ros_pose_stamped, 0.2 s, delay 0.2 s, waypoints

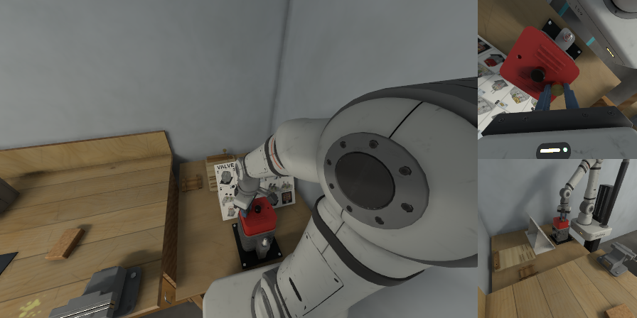R 334 31 243, 0 1 -100, -75 66 1, 24. Base. Camera 6 132 785, 75 -16 -64, -21 -98 0
pose: {position: {x: 0.3336, y: 0.0311, z: 0.2433}, orientation: {x: -0.411, y: 0.912, z: 0.004, w: 0.000}}
gripper: {position: 0.0244}
base: {forward: 0.0000, left: 0.0000, turn_left: 0.000}

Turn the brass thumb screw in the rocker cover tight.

pose: {position: {x: 0.3352, y: 0.0303, z: 0.2442}, orientation: {x: -0.407, y: 0.914, z: 0.001, w: 0.004}}
gripper: {position: 0.0344}
base: {forward: -0.0003, left: 0.0000, turn_left: 0.000}
